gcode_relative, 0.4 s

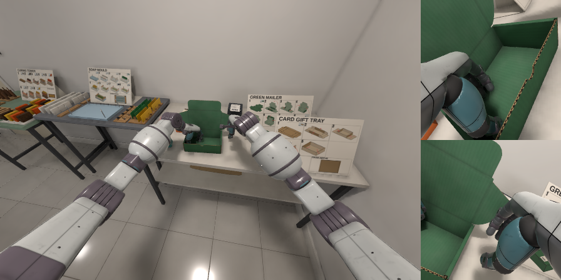R 866 -67 908, 25 12 -96, 97 -1 25, 37, tips 21 29 153, 30 86 154, 6 87 155. L 877 155 802, -2 -2 -100, -79 62 0, 54, tips 22 -21 153, 30 -98 154, 6 -93 153. Base. Head 4 42. Camera 201 4 1433, 75 5 -66, 7 -100 0

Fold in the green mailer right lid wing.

T1 G91 G1 X65.8 Y-28.4 Z-1.6 A1.3 B-6.2 C3.7 S37.7
T2 G91 G1 X0.0 Y0.0 Z0.0 A0.0 B0.0 C0.0 S56.5
